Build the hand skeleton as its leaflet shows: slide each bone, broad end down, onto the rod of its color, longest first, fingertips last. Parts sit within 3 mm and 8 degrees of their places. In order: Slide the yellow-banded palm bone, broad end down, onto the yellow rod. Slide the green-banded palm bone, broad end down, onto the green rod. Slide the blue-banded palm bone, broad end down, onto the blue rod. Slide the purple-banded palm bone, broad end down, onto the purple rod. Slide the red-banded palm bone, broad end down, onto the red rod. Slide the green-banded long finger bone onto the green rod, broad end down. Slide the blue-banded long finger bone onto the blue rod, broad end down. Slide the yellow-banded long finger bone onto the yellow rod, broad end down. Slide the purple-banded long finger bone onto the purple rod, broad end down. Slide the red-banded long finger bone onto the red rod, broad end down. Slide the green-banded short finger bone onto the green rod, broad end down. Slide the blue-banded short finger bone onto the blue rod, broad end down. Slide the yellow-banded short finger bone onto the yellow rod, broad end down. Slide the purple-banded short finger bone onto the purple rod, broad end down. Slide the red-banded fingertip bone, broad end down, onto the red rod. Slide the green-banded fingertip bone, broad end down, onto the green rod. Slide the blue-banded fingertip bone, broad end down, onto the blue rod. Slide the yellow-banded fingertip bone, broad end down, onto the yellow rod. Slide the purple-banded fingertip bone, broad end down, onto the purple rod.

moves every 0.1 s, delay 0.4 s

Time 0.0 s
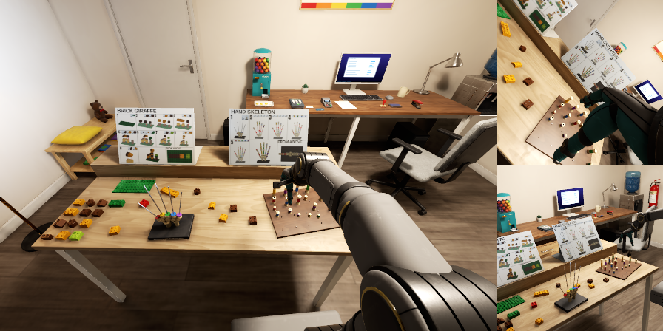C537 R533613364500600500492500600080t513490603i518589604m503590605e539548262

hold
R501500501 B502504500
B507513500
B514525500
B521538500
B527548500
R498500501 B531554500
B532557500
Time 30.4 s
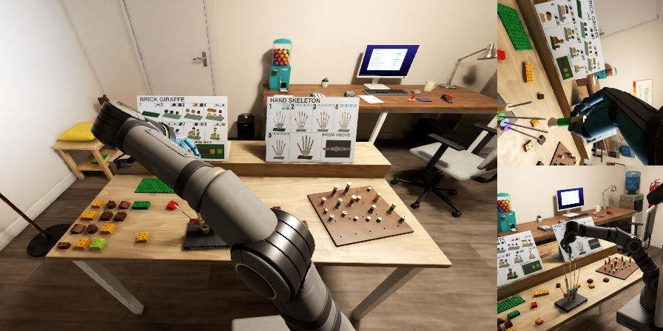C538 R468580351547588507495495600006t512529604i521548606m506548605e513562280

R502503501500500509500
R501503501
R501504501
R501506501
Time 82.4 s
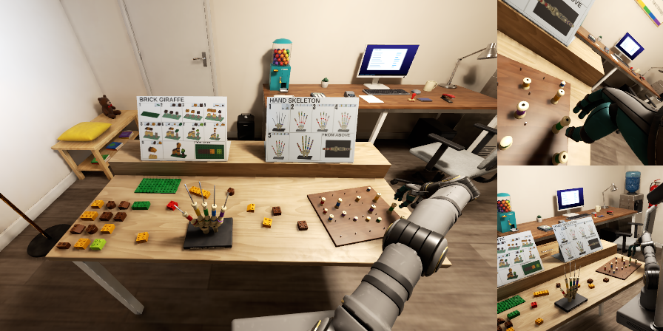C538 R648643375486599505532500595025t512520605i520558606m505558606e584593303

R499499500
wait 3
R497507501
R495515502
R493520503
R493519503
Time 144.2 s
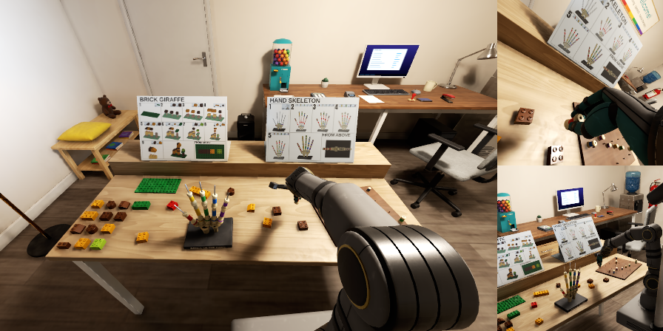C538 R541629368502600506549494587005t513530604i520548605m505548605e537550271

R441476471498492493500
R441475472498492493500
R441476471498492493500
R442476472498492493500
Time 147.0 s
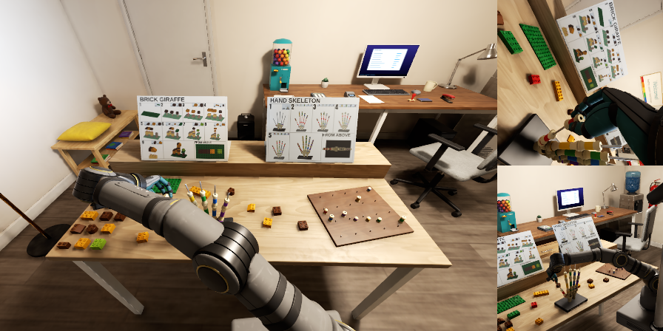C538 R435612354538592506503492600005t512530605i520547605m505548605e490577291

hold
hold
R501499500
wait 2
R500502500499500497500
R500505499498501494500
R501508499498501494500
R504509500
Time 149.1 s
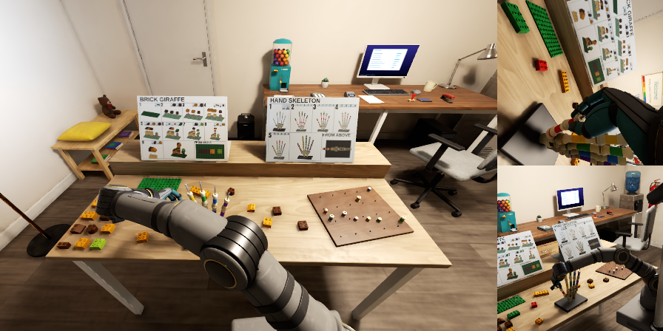C538 R442625353543590504504494600005t512530604i520547605m505548605e493574291

Rt500499500i500501500m500502500
Rt500498500i500502500m500502500
Rt500498500i500503500m500503500
R501500501t500495500i500506500m500506500
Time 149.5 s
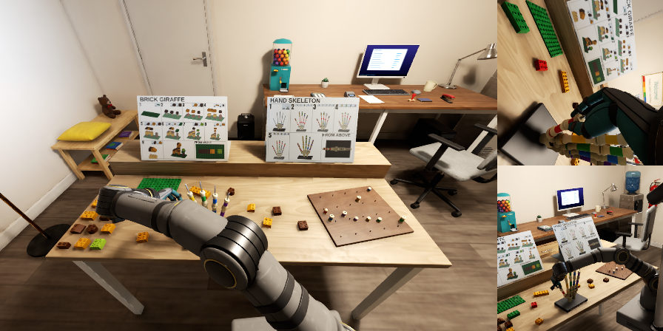C538 R442625353543590504504494600006t513529605i520548605m505548606e493574291

Rt500495500i500506500
hold
hold
R500498500i500502500m500502500
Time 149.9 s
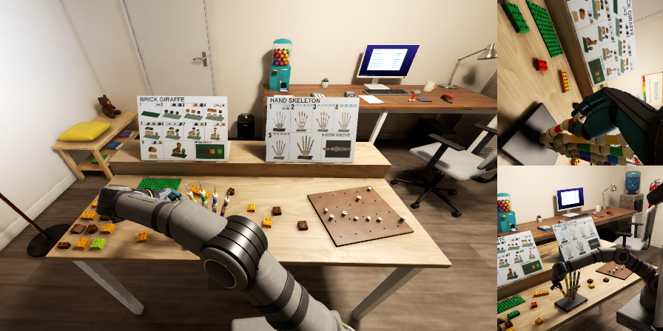C538 R442625353543590504504494600011t512527605i520550605m505551606e493574291

R497491500t500498500i500503500m500503500
R494482500
R498464500501502502500
R506449500501504503500
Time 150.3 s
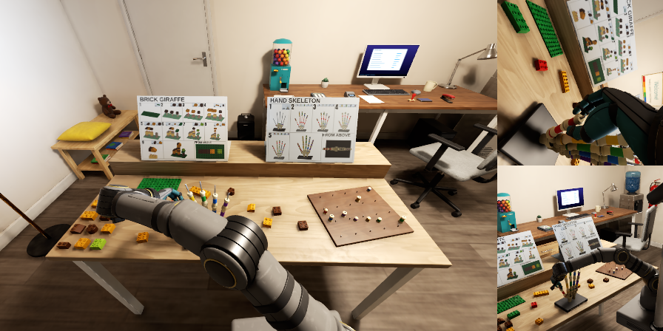C538 R442625354543590504504494600020t512523605i520556605m505556606e493574291

R519438501502506503500
R528436502502506503500
R538439502502507504500
R545444502501507504500
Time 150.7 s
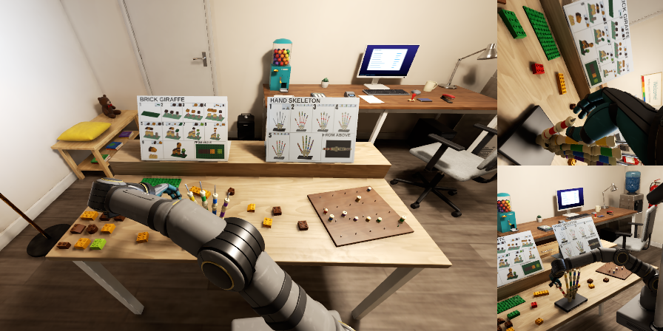C538 R441615353542591504506493600025t512521605i520558605m505558606e493574290

R554453502501507504500
R561463503502507504500
R567476503502508504500
R571487504502508504500
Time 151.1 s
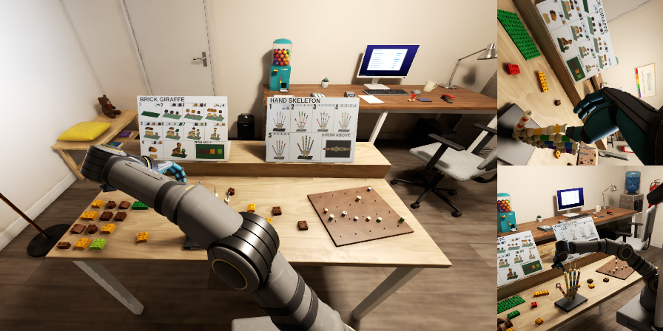C538 R452594354538593503514492599025t512521605i520558605m505559606e500566288

R572499504502509505500
R572507504502508505500
R571515503502509505500
R570519503502509505500
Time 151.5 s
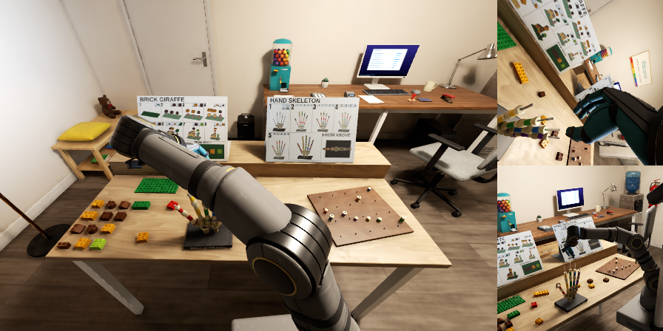C538 R473586356534594501522490597025t512521605i520558605m505559606e514558285

R569522503502509505500
R569523504502509505500
R569524504502509505500
R569524504502509505500
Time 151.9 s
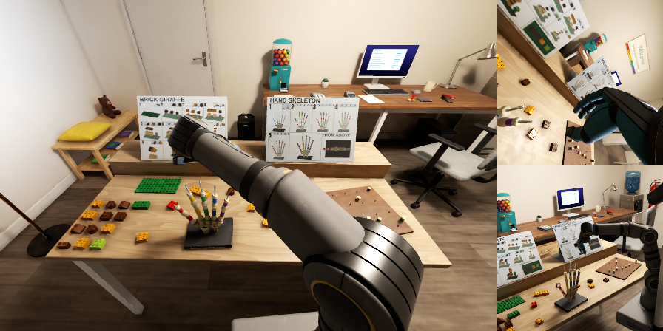C538 R497588357529596501532489594025t512521605i520558605m505559606e528552274

R569524503502509505500
R568524503502509505500
R568524503502509505500
R568524503503509505500
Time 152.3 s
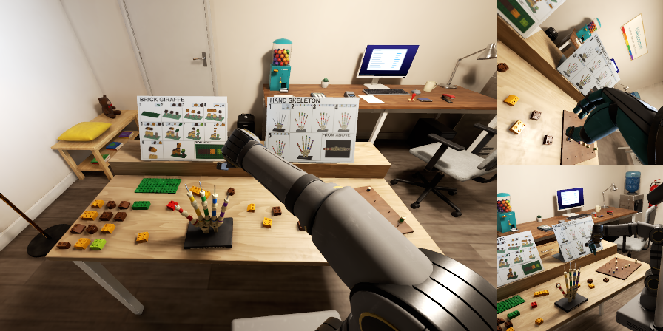C538 R520597358523597501543489590025t512521605i520558605m505559606e537550265

R569524503503509505500
R569524503503509505500
R568525503502509505500
R568524504502509505500
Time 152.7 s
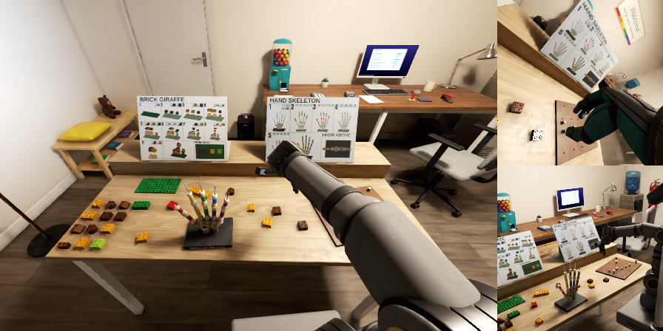C538 R543605358517599501553490584025t512521605i520558605m505559606e541550259

R568524503502509505500
R569524503503509505500
R568525503503508505500
R568524504503508505500
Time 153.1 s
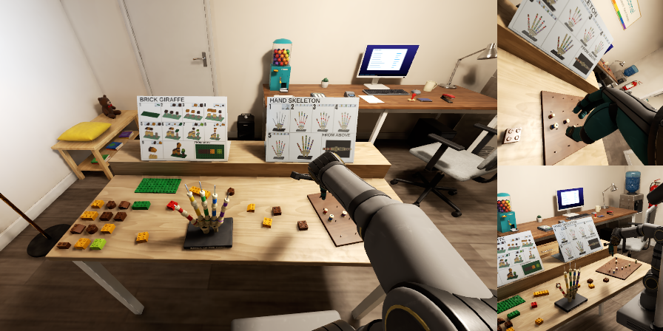C538 R566613359510599503562491578025t512521605i520558605m505559606e542550259

R569524504503508504500
R569524504503508504500
R569524503502508504500
R569525504502508504500
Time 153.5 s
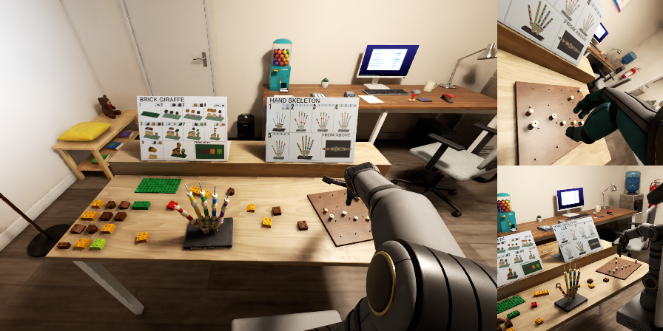C538 R589622359504600505570494571025t512521605i520558605m505559606e541550267

R569525504502507504500
R568526504503507504500
R566526504503506504500
R563527505503506504500
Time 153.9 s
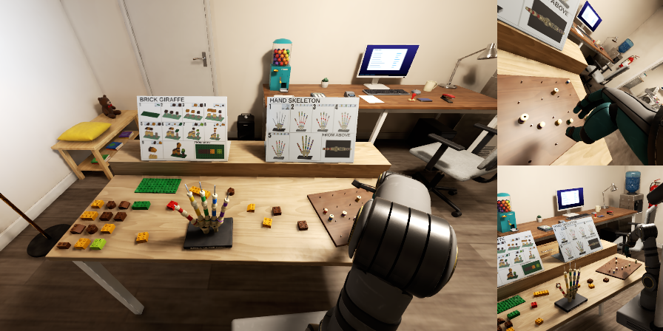C538 R615631360499600507578496563025t512521605i520558605m505559606e547555287

R555526506502505503500
R545524506502504502500
R530520506501503502500
R517515505
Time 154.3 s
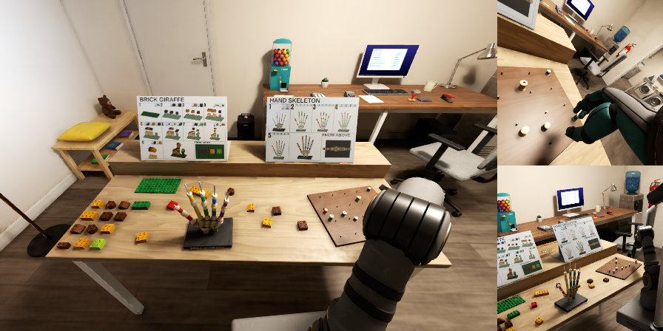C538 R636639360495599510582498557025t512521605i520558605m505559606e558562295

R507509504501501501500
hold
hold
hold
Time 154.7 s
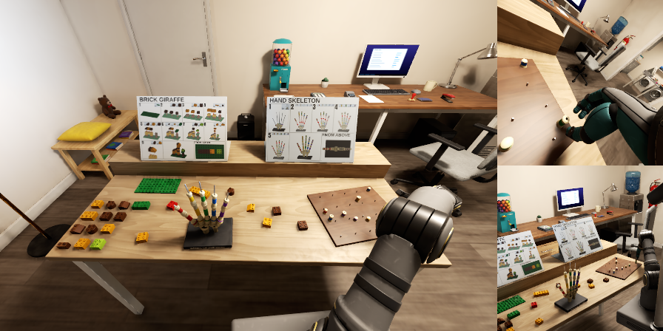C538 R651647362493599511585501553025t512521605i520558605m505559606e570573300

hold
hold
hold
hold
R499500500
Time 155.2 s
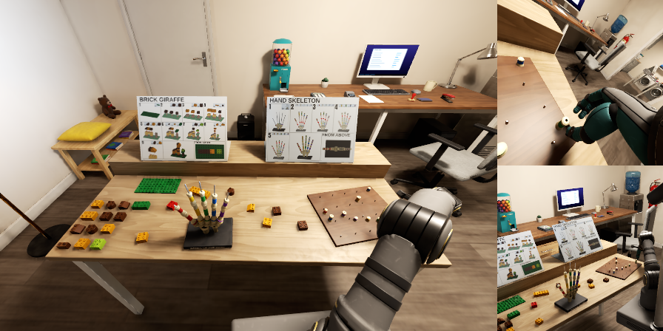C538 R652649362492599512585500552025t512521605i520558605m505559606e573575301

hold
R498500500
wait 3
R499506503
R497513505
R496518507
R496517506
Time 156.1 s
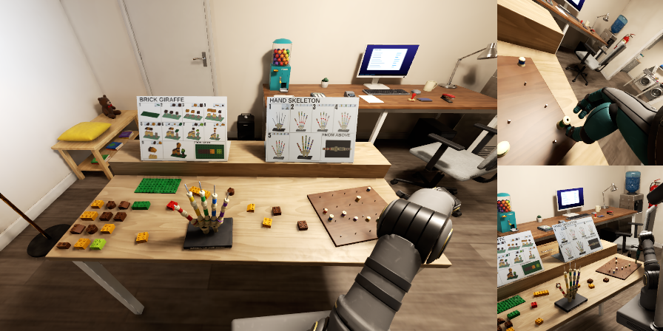C538 R651649362492599512585500552025t512521605i520558605m505559606e572575301

R497511504
hold
hold
Rt500504500i500498500m500497500
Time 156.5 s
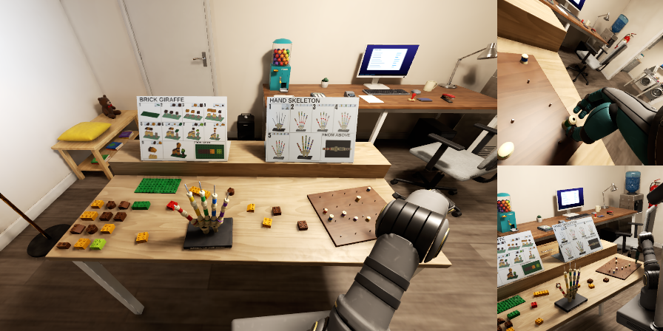C538 R650653364492599512585500552025t512521605i520558605m505559606e573576302

Rt500506500i500496500m500494500
Ri500496500
Rt500505500i500495500m500494500
Rt500505500i500495500m500494500
Rt500505500i500495500m500494500
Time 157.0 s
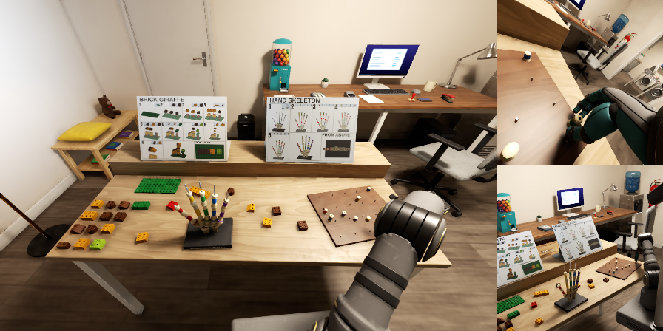C538 R650655364492599512585500552024t512521605i520558605m505558606e573577303

Rt500505500i500495500m500494500
Rt500500499i500495500m500499499
Rt500500499i500495500
Ri500494500
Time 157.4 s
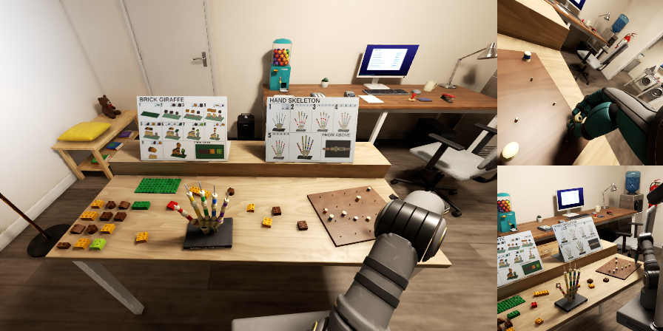C538 R650655364492599512585500552011t512528605i520552605m505551606e573577303

Rt500507499i500499500m500496499
Ri499501499
hold
Ri499500499
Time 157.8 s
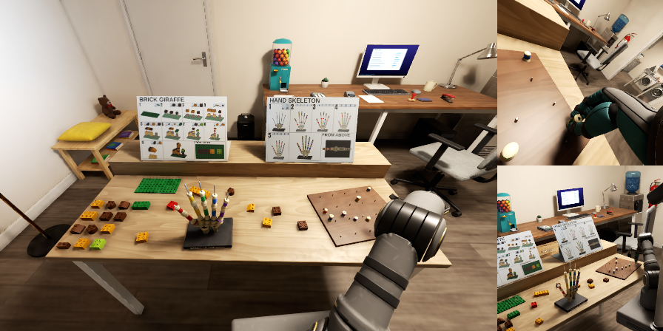C538 R650655364492599512585500552007t513528605i520547606m505549605e573577303

Ri500498499
Rm500496498
hold
hold
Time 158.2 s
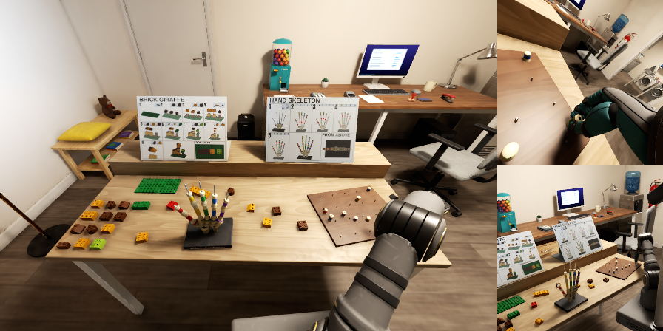C538 R650655364492599512585500552005t513530605i520548605m505548606e573577303

R500493500
R498485500
R489476500500499499500t500505498
R477471499
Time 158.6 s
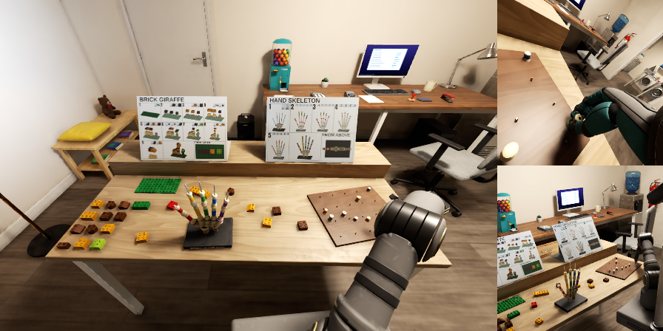C538 R650655364492599512585500552005t513530605i520547605m505548606e573577303

R460470498500498500500
R447470497500497500500t500506498
R438473496500496500500i499498499
R435475496499496500500
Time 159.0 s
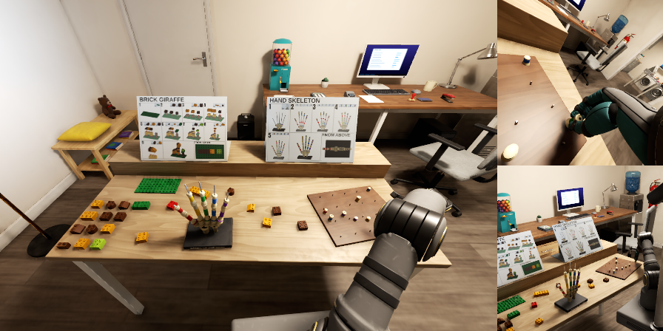C538 R649651364493599512585500552005t513530605i520547605m505548606e571575302

R434478496499496500500
R434478496499496500500
R433479496500495500500
R433478496500495500500
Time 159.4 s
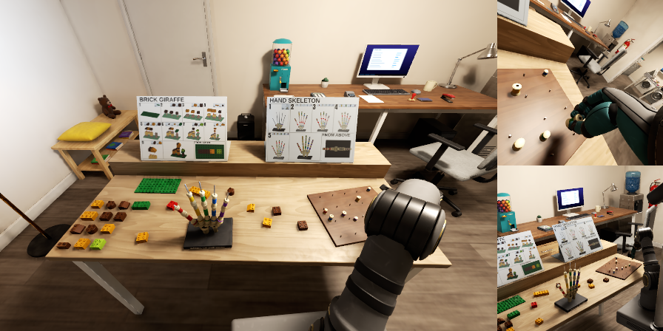C538 R631640364493599512583499555004t513531604i520547605m505548606e556561295

R433479496499495500500
R434479496499495500500
R434479496499495500500
R434478496500495500500
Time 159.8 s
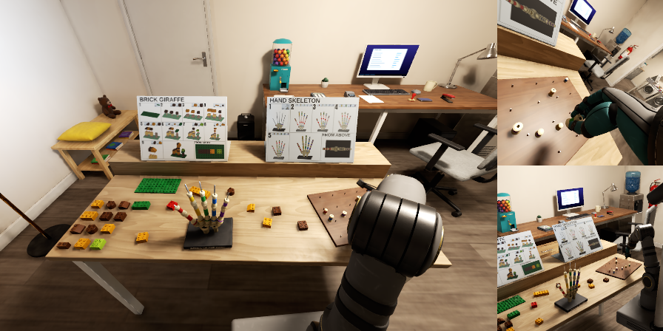C538 R608632362493599512580498560004t513531604i520548605m505548606e543554284

R434478497500495500500
R434478497500495499500
R434478497499495499500
R433478496499495499500t499506499
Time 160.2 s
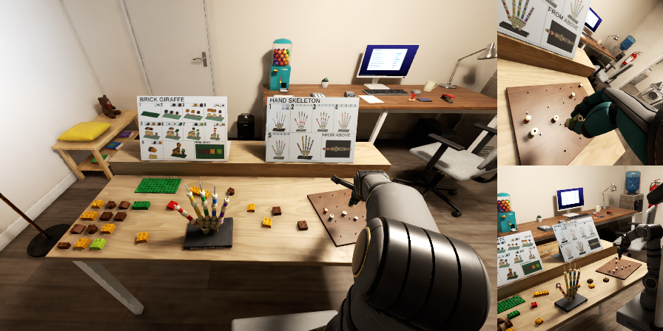C538 R586625361493599511577498564004t513531604i520548605m505548606e542550269

R433478496499495500500
R434478496500495500500
R434478497500495500500
R434478497500495500500
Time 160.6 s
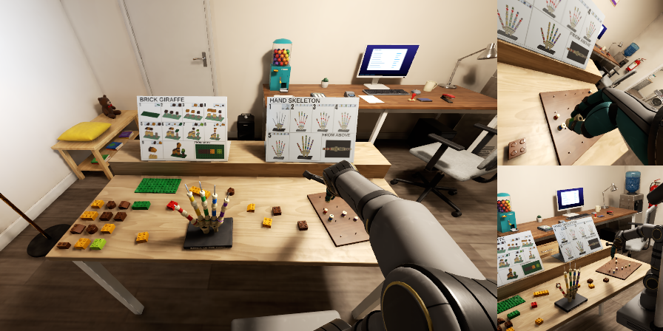C538 R563618361494599511573497569004t513531604i520548605m505548606e543550260

R434479497499495500500
R434479497499495500500
R434479496499495500500
R434478496500495500500
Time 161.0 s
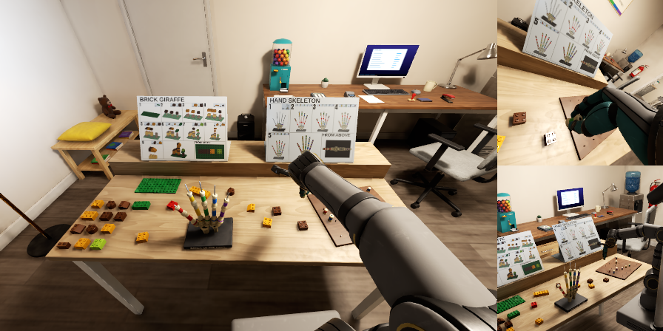C538 R540610359494599511569496573004t513531605i520548605m505548606e543551258

R435478496500495500500
R435479497500496500500
R435479497500496500500
R435479497500496500500t498506498
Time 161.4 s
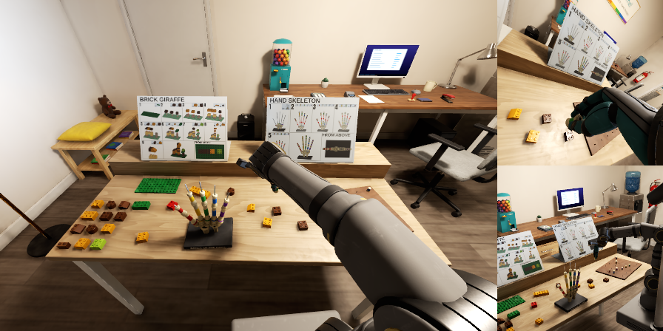C538 R517603358494599510564497576004t513531605i520548605m505548606e539550262

R436479496500496500500
R437481496500496500500
R444484497500497500500
R453487498500497500500
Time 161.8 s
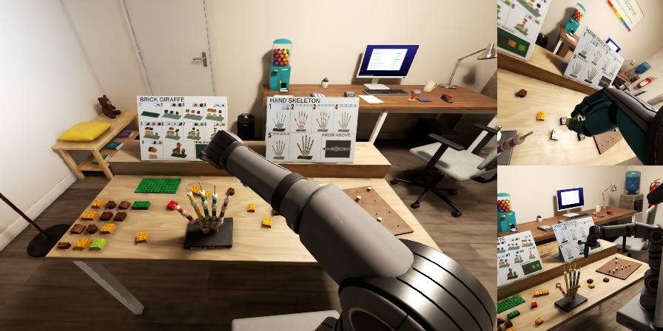C538 R495595357494599510560496580004t513531605i520548605m505548606e532551270

R467492499
R479496499
R490499500
hold
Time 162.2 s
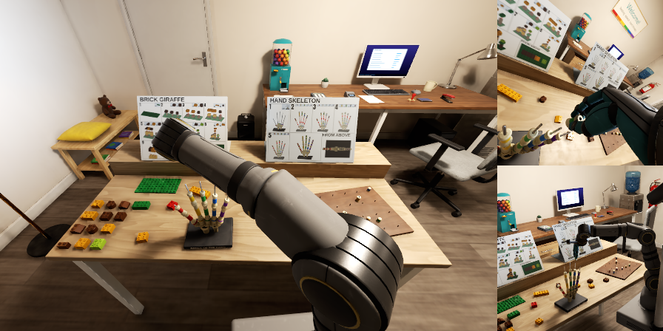C538 R474589356494599509557496582004t512531605i520547605m505548606e522554279

hold
hold
R501500500
hold
